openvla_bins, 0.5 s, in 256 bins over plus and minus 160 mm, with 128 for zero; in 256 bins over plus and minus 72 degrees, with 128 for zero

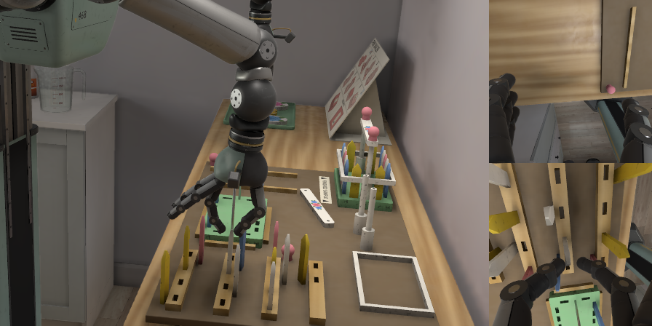R -24 110 1273, -17 93 32, -98 -18 2, 14, tips 0 -16 145, 23 102 129, 0 15 147, -23 102 129. L 31 -228 1938, -6 94 32, -24 30 -92, 126, tips 0 76 145, 23 -74 147, 0 -74 147, -23 -74 147. Base. Camera 631, 7 -95 -32

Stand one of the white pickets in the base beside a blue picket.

127 134 130 128 128 128 0 128 134 127 128 128 128 128 120 126 128 128 128 128 128 128 128 128 128 255 128 128 128 128 128 128 128 128 128 128 128 128 128 128 128
